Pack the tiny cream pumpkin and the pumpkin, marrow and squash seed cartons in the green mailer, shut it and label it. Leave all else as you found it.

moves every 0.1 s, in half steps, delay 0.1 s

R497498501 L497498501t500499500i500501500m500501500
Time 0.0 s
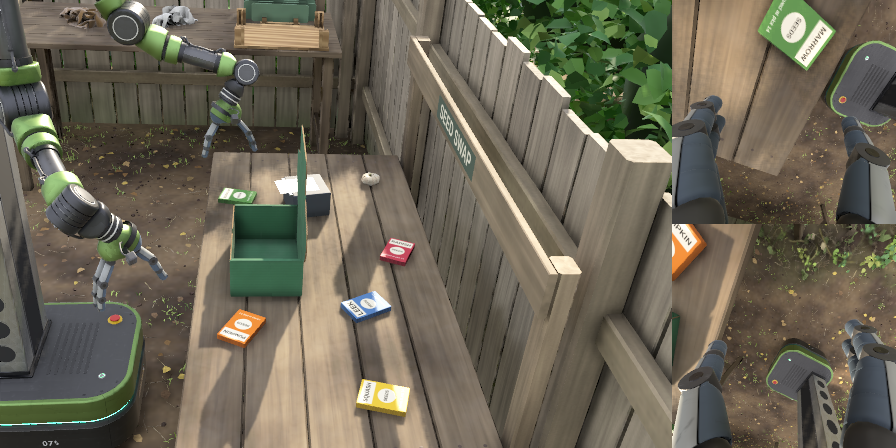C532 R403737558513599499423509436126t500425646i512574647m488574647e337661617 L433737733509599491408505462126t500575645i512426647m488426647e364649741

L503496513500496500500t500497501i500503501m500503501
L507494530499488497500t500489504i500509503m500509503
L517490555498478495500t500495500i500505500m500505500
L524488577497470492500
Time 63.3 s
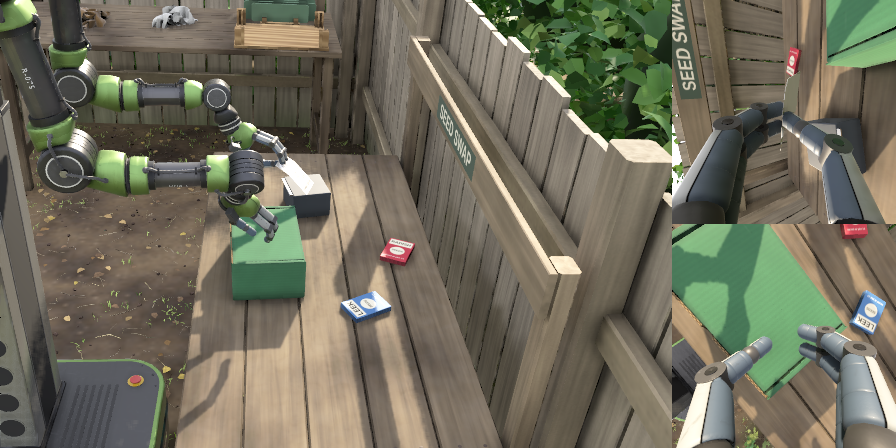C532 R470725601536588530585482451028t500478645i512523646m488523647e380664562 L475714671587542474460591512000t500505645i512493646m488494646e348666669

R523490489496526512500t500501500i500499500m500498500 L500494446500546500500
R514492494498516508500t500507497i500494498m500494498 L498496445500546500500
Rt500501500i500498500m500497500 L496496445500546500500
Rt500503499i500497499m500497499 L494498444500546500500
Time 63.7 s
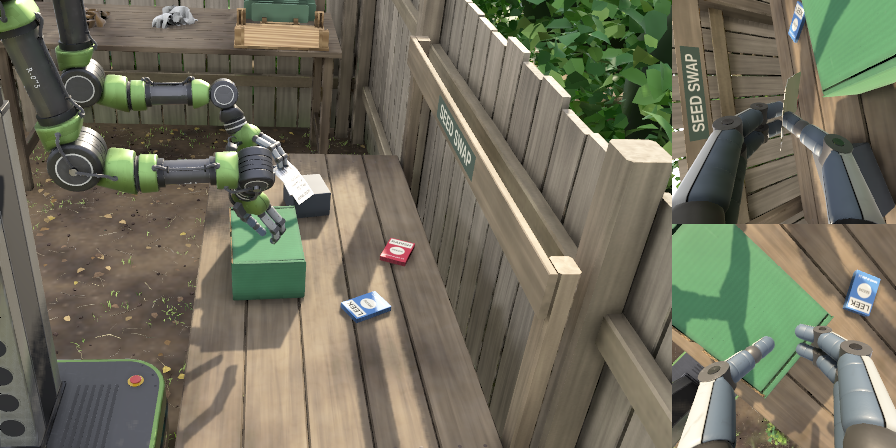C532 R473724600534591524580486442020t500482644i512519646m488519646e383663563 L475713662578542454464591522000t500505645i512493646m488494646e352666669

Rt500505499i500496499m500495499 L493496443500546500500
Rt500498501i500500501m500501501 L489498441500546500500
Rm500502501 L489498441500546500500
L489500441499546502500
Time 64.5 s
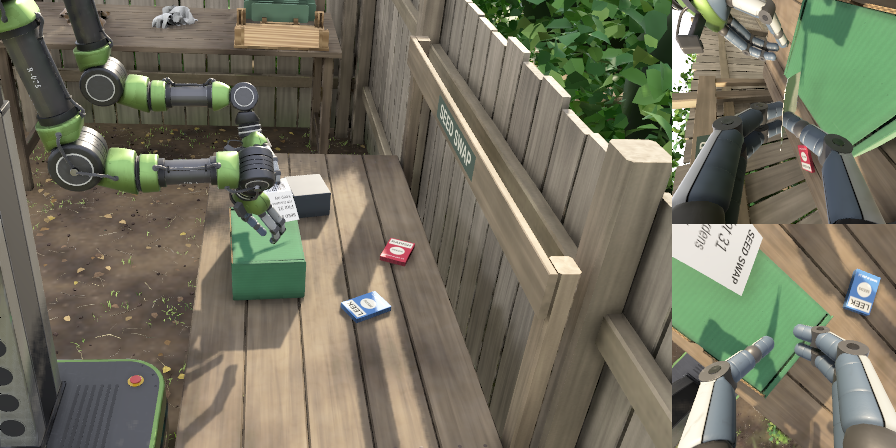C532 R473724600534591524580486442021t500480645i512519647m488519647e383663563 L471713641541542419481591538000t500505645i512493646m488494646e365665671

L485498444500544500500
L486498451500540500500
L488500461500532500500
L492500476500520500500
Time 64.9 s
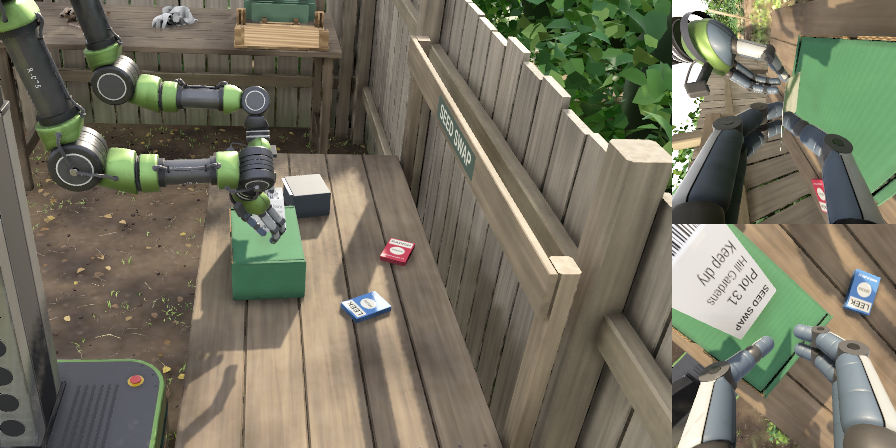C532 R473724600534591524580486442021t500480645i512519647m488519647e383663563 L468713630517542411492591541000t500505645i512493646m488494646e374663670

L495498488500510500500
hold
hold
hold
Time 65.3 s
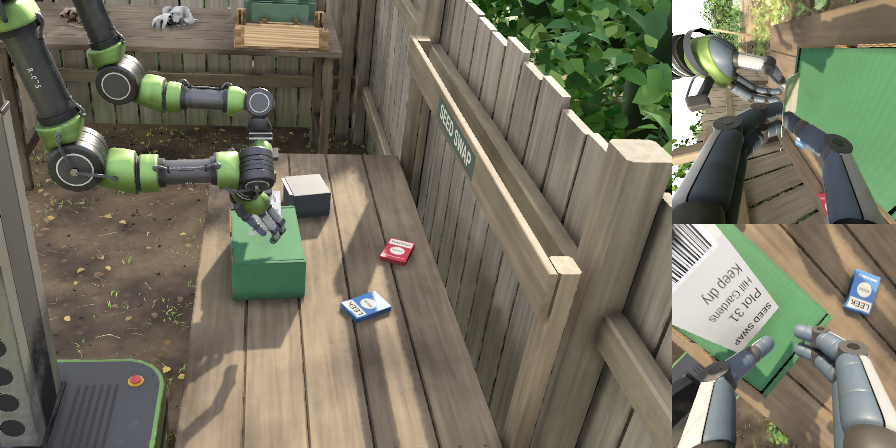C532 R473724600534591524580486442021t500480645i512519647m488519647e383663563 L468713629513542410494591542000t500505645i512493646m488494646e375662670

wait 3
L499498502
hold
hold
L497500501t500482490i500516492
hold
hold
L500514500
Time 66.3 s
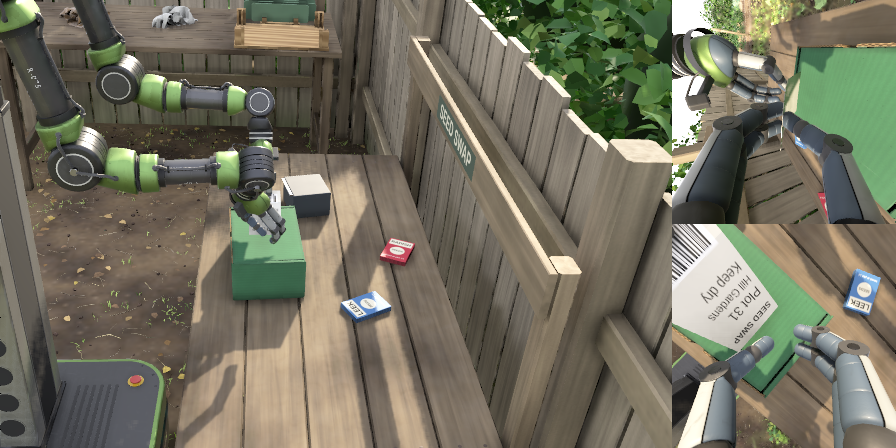C532 R473724600534591524580486442021t500480645i512519647m488519647e383663563 L468713629514542410494591542000t500505645i512493646m488494646e376662670

L503530499502500501500
L504542500504500500500
L505544503507500499500
L503540508513500502500
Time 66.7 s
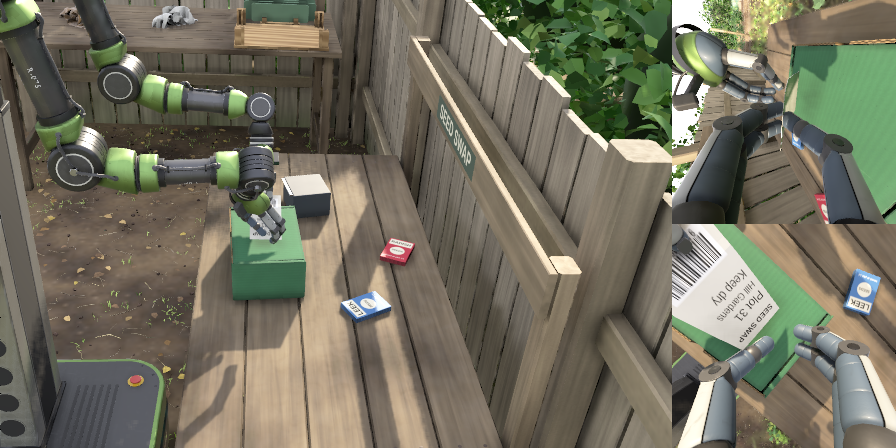C532 R473724600534591524580486442021t500480645i512519647m488519647e383663563 L469719629513543411493590543000t500505645i512493646m488494646e378662670

R496500503 L499534511516500504500
R497508521 L496530512519500503500
R495516542 L496528513519500503500
R493524564499502497500 L496528513519500503500
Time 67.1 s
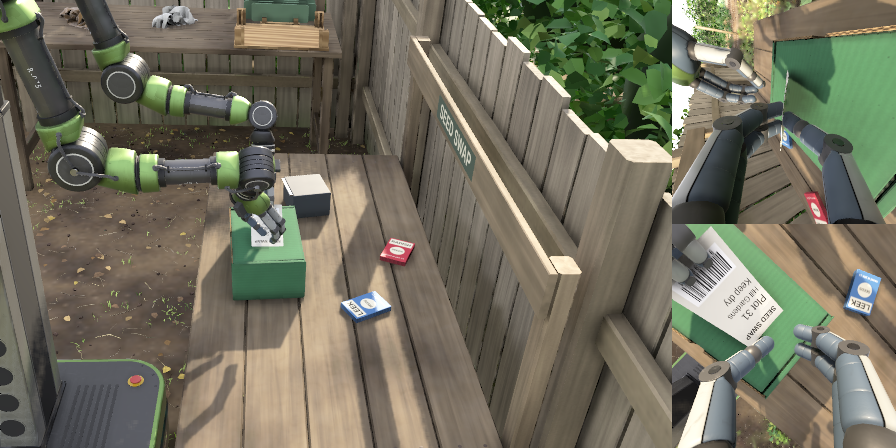C532 R473725602534591524580486442022t500480645i512519647m488519647e383663563 L469725631512552415492586551000t500505645i512493646m488494646e379661669

R492530574 L496528513519500503500
R492534570 L496526512519500503500
R494534557 L497522510517500502500t500486493i500512494m500512494
R495532538 L497512505513500502500t500495498i500504498m500504498
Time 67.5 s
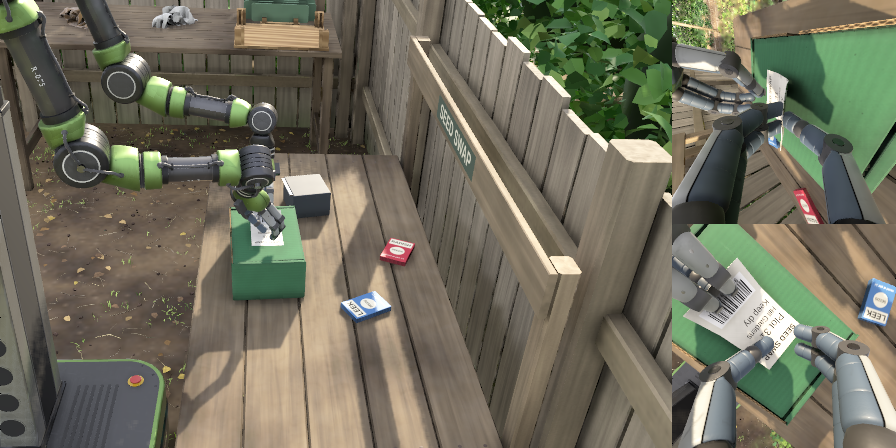C532 R472729612535591523579484441022t500480645i512519647m488519647e384663566 L469730633512560421491580559000t500505645i512493646m488494646e380661669

R497528521 Lt500501500i500499500m500499500
R496518509 L498496499t500502500i500498500m500498500
L498494499t500503500i500496500m500497500
Rt500497501 L499492502t500503499i500495500m500496500
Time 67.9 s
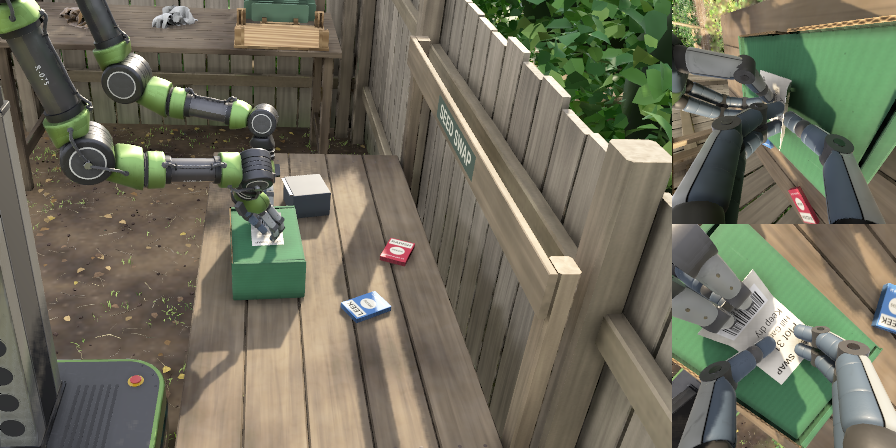C532 R472734617535591524579485441019t500483644i512519647m488519647e386662567 L468732634511564424490577563000t500507645i512492646m488492647e380661668

Rt500496502 Lt500510499i500492500m500492500
Rt500495502 L498494504t500510499i500494501m500493500
Rt500494502 Lt500509499
Rt500494502 L498496504t500505499
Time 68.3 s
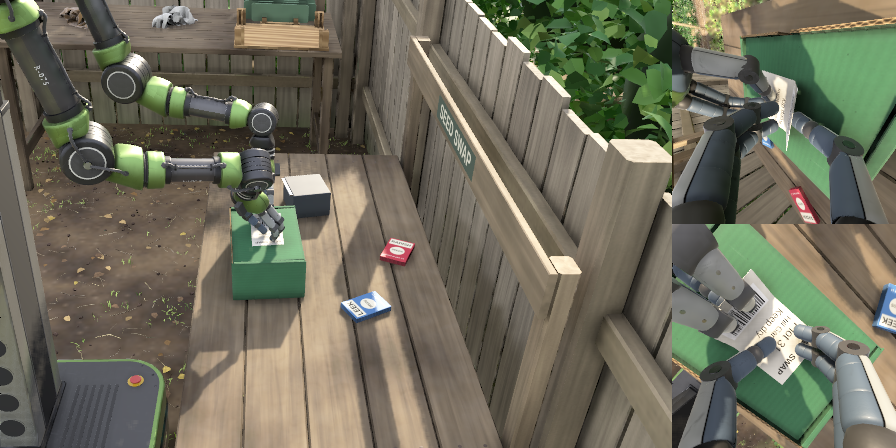C532 R472734617535590524579485441019t500483644i512519647m488519646e386662567 L468731634511564424490577563015t500518645i512485646m488486647e380661668

Rt500493502 L497498505
Rt500493503 Lt500499500
L498498508
Rt500493503 Lt500497500
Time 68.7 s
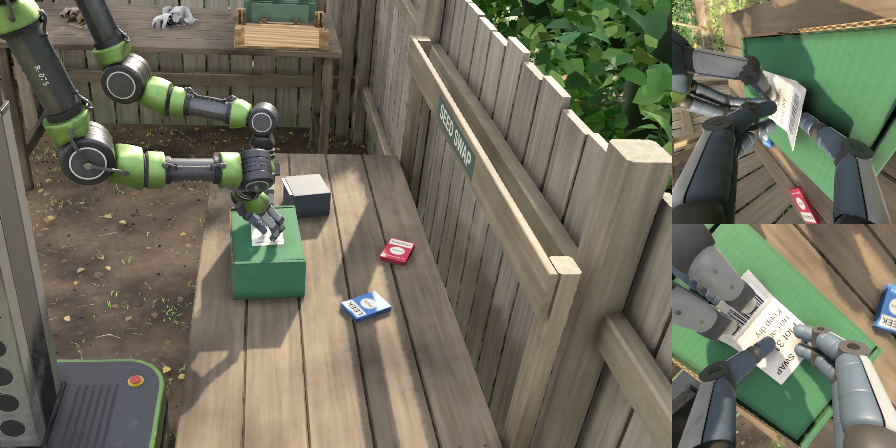C532 R472734618535590524579485441020t500482644i512519647m488519646e386662567 L468731634511564424490577563022t500523645i512484647m488483647e380661668

Rt500492503 Lt500497500
Lt500496500
L499496506
Rt500491502 Lt500497499
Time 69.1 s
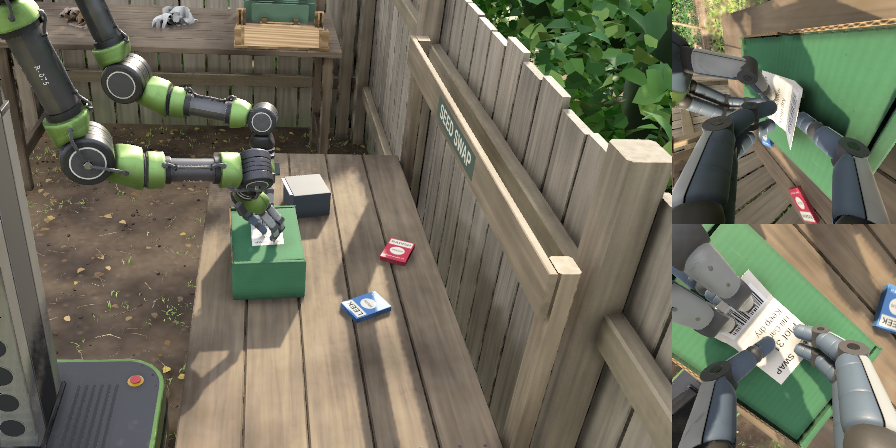C532 R472734617535590524579485441020t500482645i512519647m488519646e386662567 L468731634511564424490577563019t500520646i512484647m488483647e380661668

Lt500497499
hold
Rt500491503 L499498506
hold
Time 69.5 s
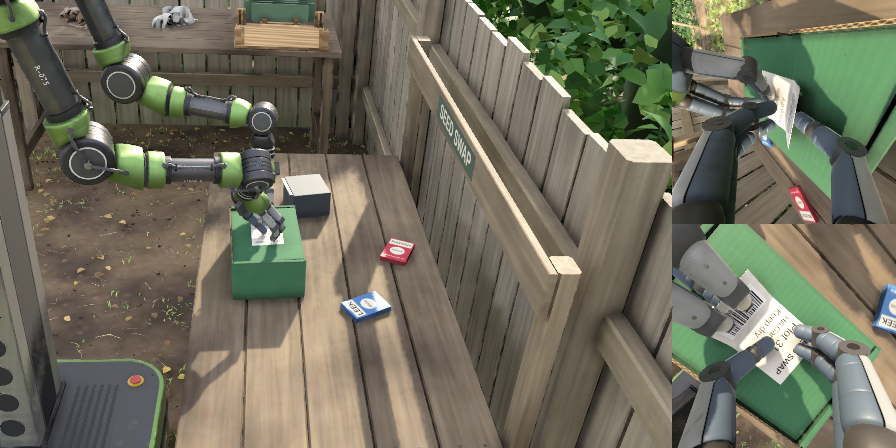C532 R472734617535590524579485441021t500481645i512519647m488519646e386662567 L468731635511564424490577563017t500518646i512484647m488483647e380661668

Rt500491503
L497496505
hold
hold
L499498506
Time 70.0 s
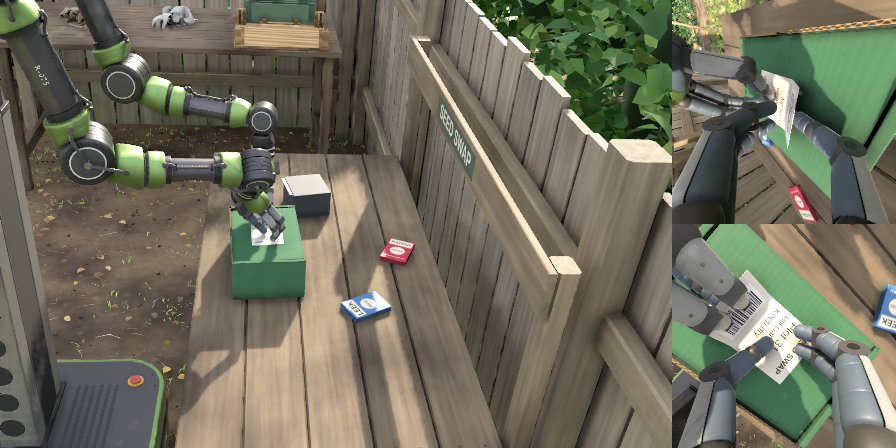C532 R472734618535590524579485441022t500480646i512519647m488519646e386662567 L468731635511564424490577563017t500518646i512484647m488483647e380661668

L499498506
Rt500491502 L499498506
L498496508
L498496508
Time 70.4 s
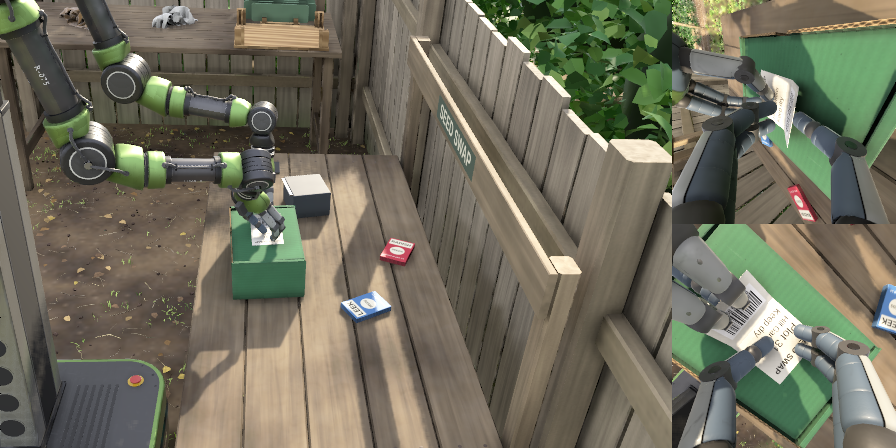C532 R472734618535590524579485441022t500480646i512519647m488519646e386662567 L468731636511564424490577563017t500518646i512484647m488483647e380661669

L499496511
L497498514t500501500
L495494529
L491490545t500504500i500497500m500497500
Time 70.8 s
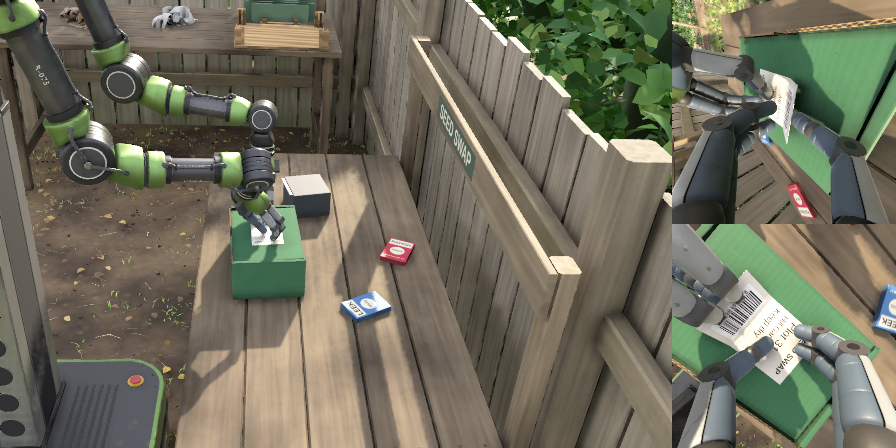C532 R472734618535590524579485441022t500480645i512519647m488519646e386662567 L468730637511564424490577563016t500517645i512484647m488483647e379661669

Rt500491503 L490488566
L487488581t500504500i500496500m500496500
L486490578
L489494564
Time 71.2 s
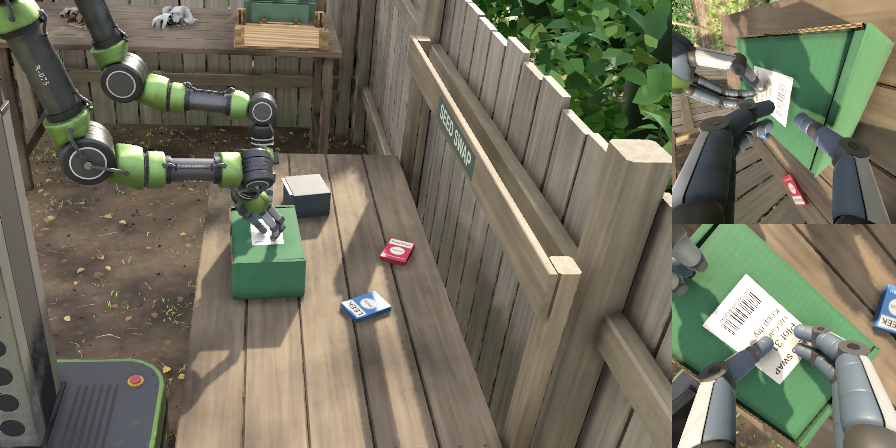C532 R472734618535590524579485441022t500480646i512519647m488519646e386662567 L467729648511564424490577563023t500521645i512481647m488481647e378662671

L494496539
hold
L498498504
hold
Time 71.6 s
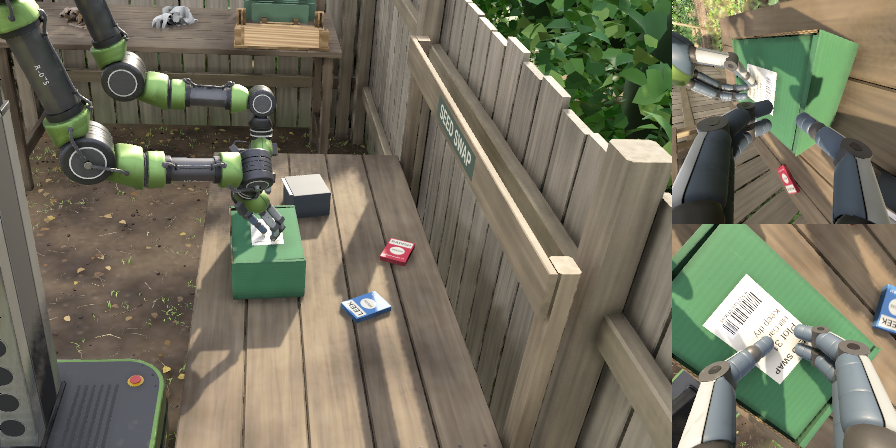C532 R472733618535590524579485441022t500480646i512519647m488519646e386662567 L465728656511564424490577563026t500522645i512479647m488479647e377662673

hold
Rt500491502 L496516498i500499500m500499500
R495510502 L496532496t500501500
R493510514 L496542496i500499500
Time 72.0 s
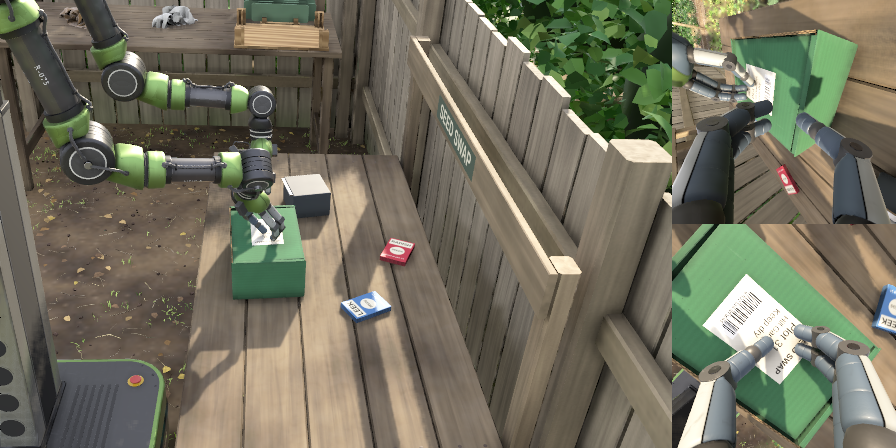C532 R472734618535590524579485441022t500480646i512519647m488519646e386662567 L465730656511564424490577563026t500522645i512479647m488479647e377662673

R489508530 L496540496
R487506545500498500500 L496526498
R486506551
R487506554
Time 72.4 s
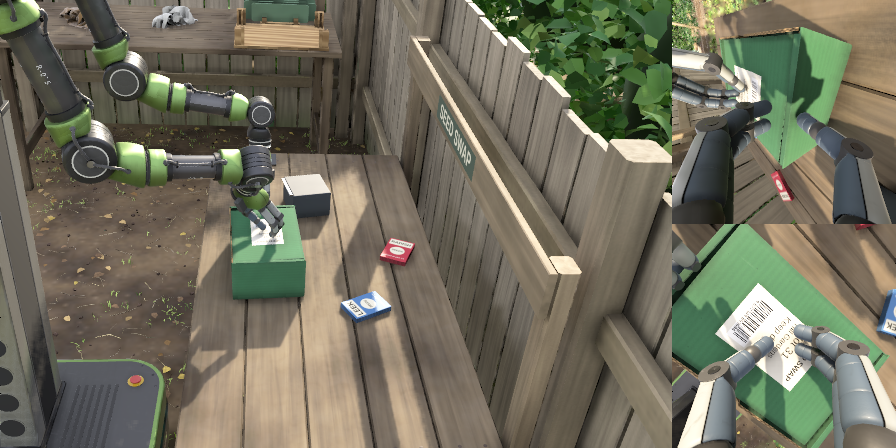C532 R471734623535590524580485441022t500480645i512519647m488519646e386662569 L464735655511564424490577563027t500523645i512478647m488478647e378662673

R489506555
R489506548
R489506544
R491508536
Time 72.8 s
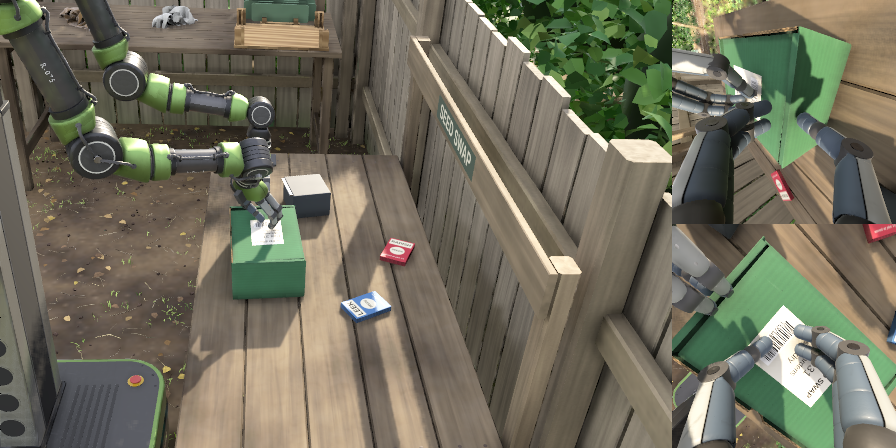C532 R470733632535590524580485442023t500479646i512519647m488519646e388661571 L464735655511564424490577563027t500523645i512478647m488478647e378662673

R492504530t500493502 L498498504
R494488517 L495492520
R495466502i500502500m500502500 L491482540500498500500t500503500i500497500m500497500
R493446474 L483470556501490498500
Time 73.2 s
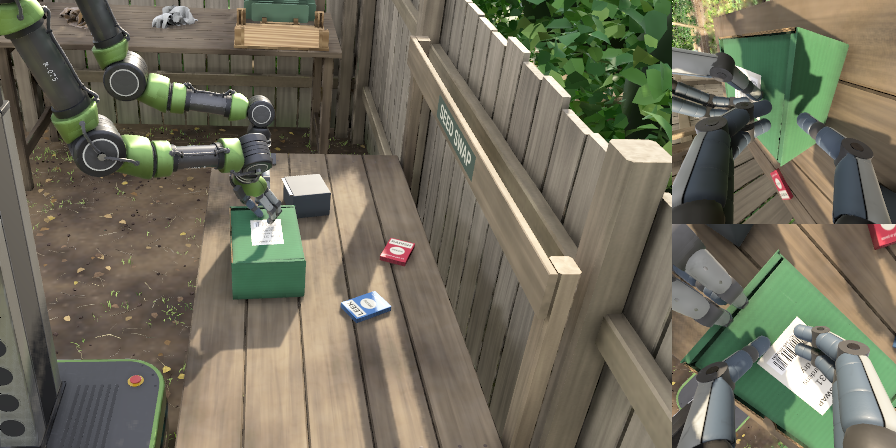C532 R469732636535591524580485442029t500473647i512519647m488519646e388661573 L464734658511564424490577563028t500524645i512478647m488478647e377662674

R488434447t500501498i500504500m500505500 L476460562501480498500t500504500i500496500m500496500
R482442420t500503498 L471458555500474500500t500504500i500496500m500496500
R479452403t500501498i500504500m500504500 L471458546500470500500t500504500i500496500m500496500
R478462395t500499499i500504500m500504500 L473462540500470500500t500505500i500495500m500495500
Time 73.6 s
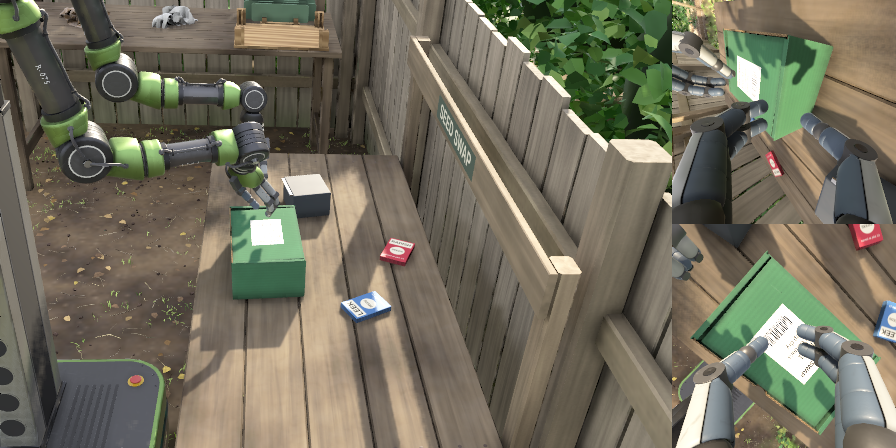C532 R466722624535590525580485442032t500474646i512523647m488524647e381663567 L460728669522564426482577561038t500529645i512473647m488473647e369664675

R481464395t500497500i500505500m500504500 L476464539500470500500
R482466397t500496500i500505500m500504500 L479466539500472500500t500504500i500495500m500495500
R481468403t500496500i500504500m500504500 L481470533500476500500
R484474420 L487480522500484500500
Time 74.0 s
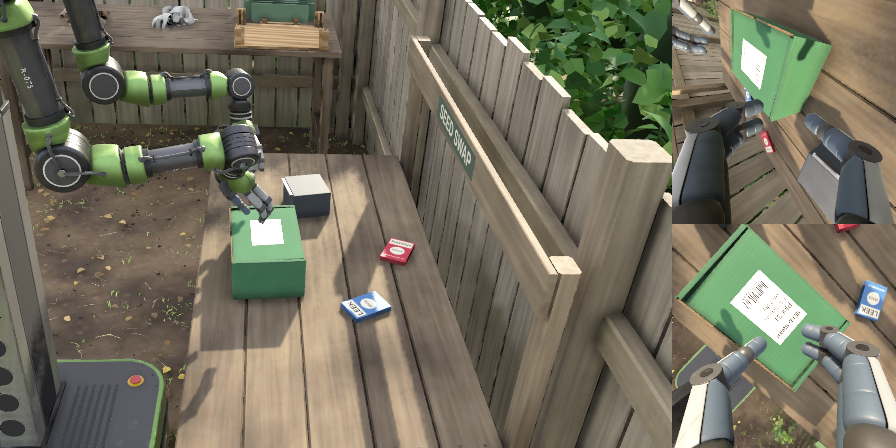C532 R464716608535590525580485442040t500471645i512528647m488528647e375665563 L457722675533564431472577558047t500533645i512469647m488469647e363665674

R487480440
R493488465i500501500
hold
hold
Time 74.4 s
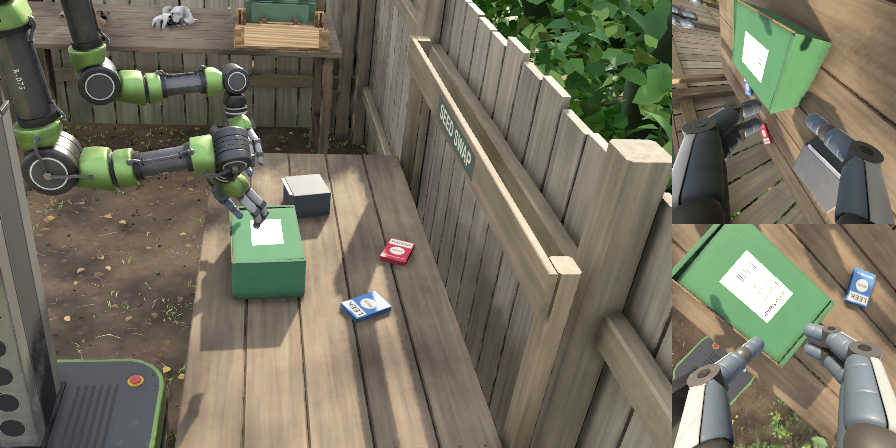C532 R462713599535590525580485442044t500469645i512530647m488530647e371665561 L456721677537564433469577556049t500534645i512467647m488467647e361665673

hold
hold
hold
hold
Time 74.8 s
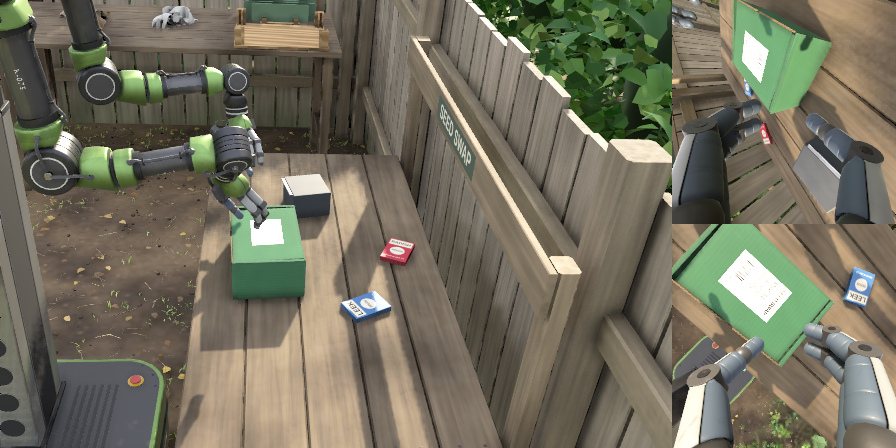C532 R462713599535590524580485442044t500469645i512530647m488530647e371665561 L456721677536564433469577557049t500534645i512467647m488467647e361665673

hold
hold
hold
hold
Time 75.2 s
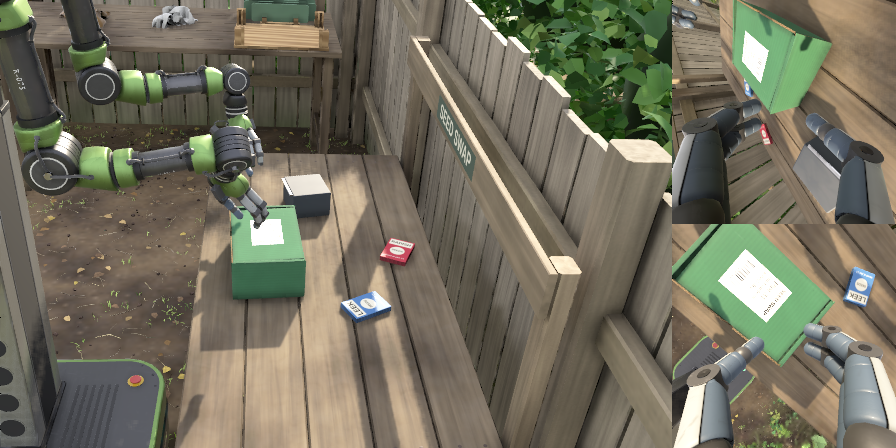C532 R462713599535590524580485442044t500469645i512530647m488530647e371665561 L456721677536564433469577557049t500534645i512467647m488467647e361665673

hold
hold
hold
hold
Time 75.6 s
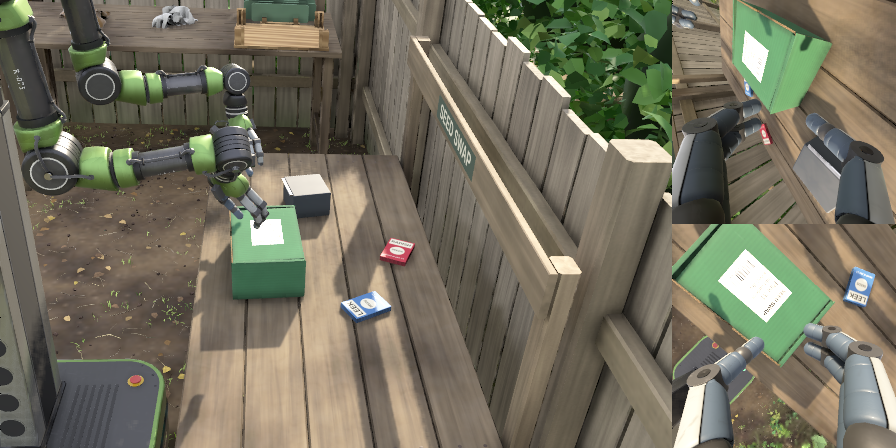C532 R462713599535590524580485442044t500469645i512530647m488530647e371665561 L456721677536564433469577557049t500534645i512467647m488467647e361665673

done
